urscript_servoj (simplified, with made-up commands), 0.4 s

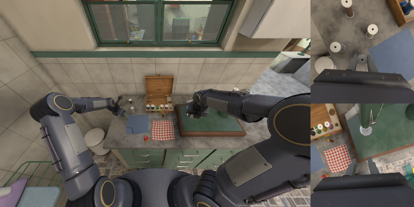R joints -44 15 -47 114 -19 41 24, 435 -254 210, 25 -7 -97, -26 -96 0, 35. L joints 17 49 9 85 -22 28 -30, 601 246 44, 31 -20 -93, -54 -84 0, 28. Torso joints 587. Base. Camera 53 -3 741, 69 -3 -73, -4 -100 0
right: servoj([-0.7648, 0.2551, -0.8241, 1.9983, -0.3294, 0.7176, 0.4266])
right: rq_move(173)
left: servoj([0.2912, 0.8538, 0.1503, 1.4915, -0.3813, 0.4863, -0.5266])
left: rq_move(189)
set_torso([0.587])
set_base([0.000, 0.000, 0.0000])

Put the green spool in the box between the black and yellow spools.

left: servoj([0.2698, 0.7950, 0.1649, 1.4923, -0.3683, 0.5512, -0.5216])
left: rq_move(255)
set_base([0.000, 0.000, -0.0003])
